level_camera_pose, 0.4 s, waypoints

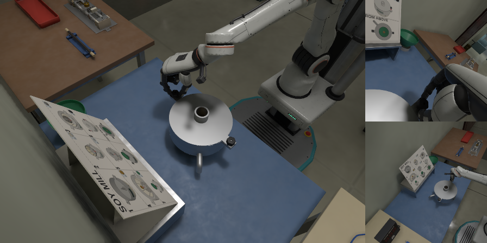R -2 727 637, 0 100 0, -93 0 37, 11, tips 16 44 177, 27 88 178, 9 64 99, -14 58 88, -31 57 79. Base. Camera 888, 3 83 56, 100 -4 0
R500682409500600500407500537011t500500500i500500500m500500500r500500500l500500500 B500500500

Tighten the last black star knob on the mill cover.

R500682409500600500407500537015t507495499i494505500m500500499r500500499
